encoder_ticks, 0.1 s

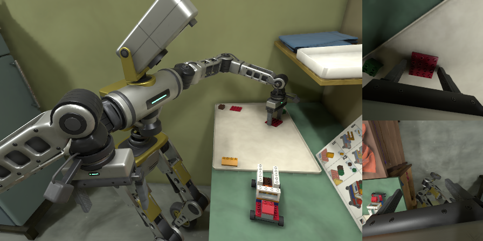R joints 118 83 -85 124 -67 115 -79, 290 -340 270, 0 0 -100, -81 -59 0, 110. L joints 63 84 -78 83 -91 75 -17, 376 539 23, 0 0 -100, -27 -96 0, 79. Torso joints 350. Base. Camera 587 -455 609, -56 66 -51, 80 60 -10
3391,2991,1083,3463,1285,3354,1148,110,2766,3001,1165,2995,1013,2907,1859,79,350,0,0,2048

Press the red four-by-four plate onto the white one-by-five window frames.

3391,2991,1083,3463,1285,3354,1148,110,2760,2998,1163,2992,1012,2898,1860,79,350,0,0,2048
